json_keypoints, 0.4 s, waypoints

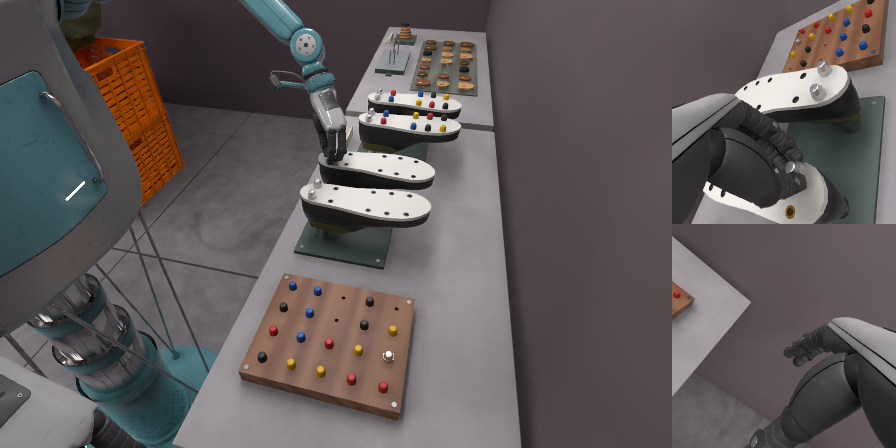R 407 -197 240, 0 0 -100, 100 0 0, 96, tips 15 -12 123, 21 106 124, 4 106 125. L 360 457 122, 0 0 -100, -79 62 0, 8, tips 15 -34 124, 25 -58 126, 7 -56 125. Base. Camera 627 -218 586, -26 68 -68, 94 34 -1
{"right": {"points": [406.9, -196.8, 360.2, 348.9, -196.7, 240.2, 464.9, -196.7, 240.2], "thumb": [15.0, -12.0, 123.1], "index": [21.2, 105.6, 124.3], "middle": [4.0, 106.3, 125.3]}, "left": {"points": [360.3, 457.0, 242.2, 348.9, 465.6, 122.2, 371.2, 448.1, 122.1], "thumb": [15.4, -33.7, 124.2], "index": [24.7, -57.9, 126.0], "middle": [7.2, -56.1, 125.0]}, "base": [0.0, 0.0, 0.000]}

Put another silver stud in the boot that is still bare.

{"right": {"points": [407.1, -196.5, 360.1, 349.0, -196.5, 240.1, 465.0, -196.5, 240.1]}, "left": {"points": [360.4, 454.6, 241.2, 358.3, 464.3, 121.2, 361.9, 444.6, 121.2], "thumb": [19.4, -53.3, 117.2], "index": [20.7, -44.7, 121.0], "middle": [6.2, -51.1, 123.0]}, "base": [0.0, 0.1, 0.000]}
